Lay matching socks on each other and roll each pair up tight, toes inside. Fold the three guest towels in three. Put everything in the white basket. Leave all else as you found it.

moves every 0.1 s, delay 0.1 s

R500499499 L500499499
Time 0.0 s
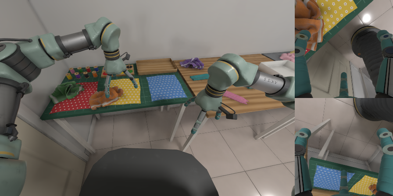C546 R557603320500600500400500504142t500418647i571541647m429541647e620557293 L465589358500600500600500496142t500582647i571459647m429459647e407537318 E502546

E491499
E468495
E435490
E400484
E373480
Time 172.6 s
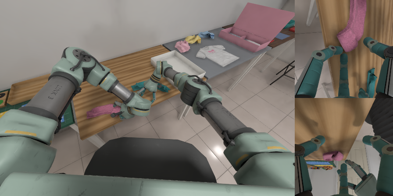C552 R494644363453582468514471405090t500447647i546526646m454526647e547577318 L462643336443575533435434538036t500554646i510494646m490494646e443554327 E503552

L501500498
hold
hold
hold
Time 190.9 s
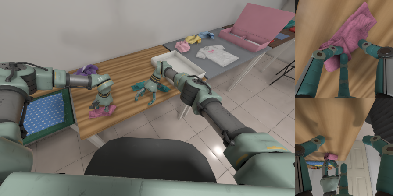C552 R494644363453582468514471405090t500447647i546526646m454526647e547577318 L432649347473596500404473499029t500544648i510494647m490494647e398556312 E503552

Lt500507499
Lt500507499
Lt500506499
hold
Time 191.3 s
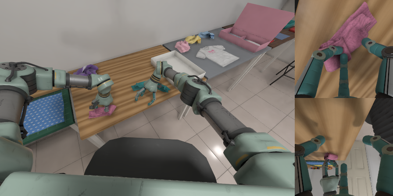C552 R494644363453582468514471405090t500447647i546526646m454526647e547577318 L432649347473596500404473499034t500552647i510494647m490494647e398556312 E503552

hold
L501496499500500501500t500501500
L501493499
L502489499500500502500
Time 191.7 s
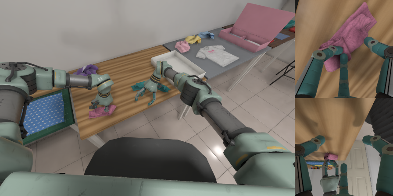C552 R494644363453582468514471405090t500447647i546526646m454526647e547577318 L432649347473596500404473499037t500556647i510494647m490494647e398556312 E503552

L504486499500500503500e508489506
L505485498500500503500
L507485499500500503500
L510486499
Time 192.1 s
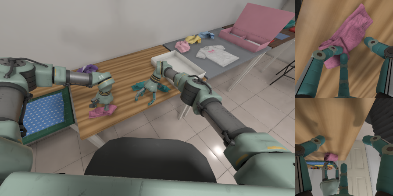C552 R494644362453582468514471405090t500447647i546526646m454526647e548577318 L433645347470595500405470499037t500556647i510494647m490494647e400553313 E503552

L514487499
L517490498
L519492498
L520495499
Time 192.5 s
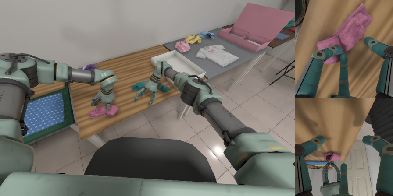C552 R494644363453582468514471405090t500447647i546526646m454526647e548577318 L436642347469595500405469499037t500556647i510494647m490494647e402551314 E503552

L520497499500500499500
L519499499
L518501499500500498500
L517503499
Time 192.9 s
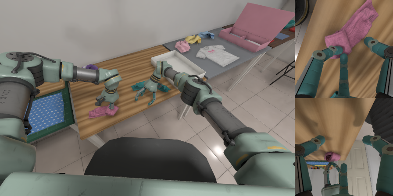C552 R494644363453582468514471405090t500447647i546526646m454526647e548577318 L442641347470595500405470499037t500556647i510494647m490494647e406551316 E503552

L515504499500500498500
L513504498
L511503499
L508502499501500499500
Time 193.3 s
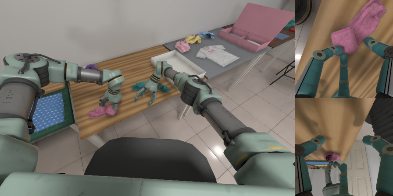C552 R494644363453582468514471405090t500447647i546526646m454526647e548577318 L447643347471596499404471499037t500556647i510494647m490494647e409553318 E503552

hold
hold
L501499498500500500500
hold
hold
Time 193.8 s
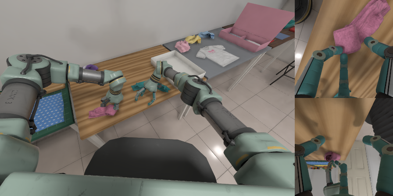C552 R494644362453582468514471405090t500447647i546526646m454526647e548577318 L448644347472596500404472499037t500556647i510494647m490494647e409553318 E503552

Lt500506500
hold
L500498499t500506500
Lt500505500
Lt500504500
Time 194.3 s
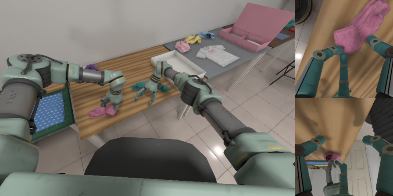C552 R494644362453582468514471405090t500447647i546526646m454526647e548577318 L448644347472596500404472499041t500562647i510494647m490494647e409553318 E503552

Lt500504500
Lt500503500
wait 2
L503499497500502501500t500501500
L505499496500503503500
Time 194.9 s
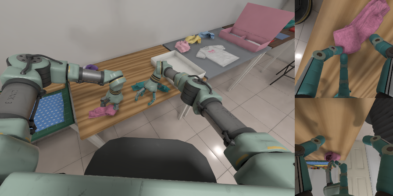C552 R494644362453582468514471405090t500447647i546526646m454526647e548577318 L448644347472596500404472499044t500567647i510494647m490494647e409553318 E503552

L508500493501505505500
L510501492501507507500
L512502491501509508500
L512504490501510509500
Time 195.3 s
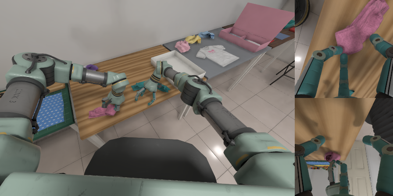C552 R494644362453582468514471405090t500447647i546526646m454526647e548577318 L450644346467594502406467504045t500568647i510494647m490494647e412553320 E503552

L511505491501510509500
L509506493501510510500
L507507495501509509500
L505508496501507509500
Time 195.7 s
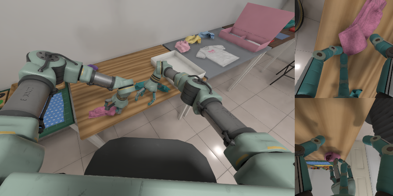C552 R494644363453582468514471405090t500447647i546526646m454526647e548577318 L453646343459591507410458514045t500568647i510494647m490494647e420553322 E503552

L503510498502504509500
L501511498502502509500
L501512498502500509500
L501512499502500508500
